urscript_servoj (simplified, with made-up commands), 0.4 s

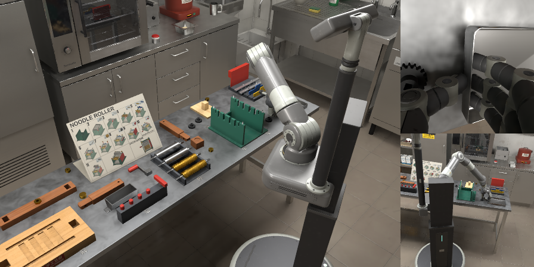R joints 33 55 -38 96 22 27 24, 305 -603 879, -13 -36 -92, -31 -87 39, 0, tips 0 -11 174, 30 10 178, 0 10 178, -30 10 178. Torso joints 815. Base. Camera -121 1308 2115, 35 -73 -59, -90 -44 1
servoj([0.5810, 0.9685, -0.6565, 1.6804, 0.3903, 0.4774, 0.4130])
rq_move(255)
set_thumb([0.000, -0.011, 0.174])
set_index([0.030, 0.010, 0.178])
set_middle([0.000, 0.010, 0.178])
set_ring([-0.030, 0.010, 0.178])
set_torso([0.815])
set_base([0.000, 0.000, 0.0000])

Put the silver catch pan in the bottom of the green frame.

servoj([0.3994, 1.0006, -0.7915, 1.7861, 0.4331, 0.2985, 0.5621])
set_thumb([0.000, 0.009, 0.164])
set_index([0.030, -0.002, 0.172])
set_middle([0.000, -0.003, 0.173])
set_ring([-0.030, -0.002, 0.173])
set_base([0.000, 0.000, -0.0001])
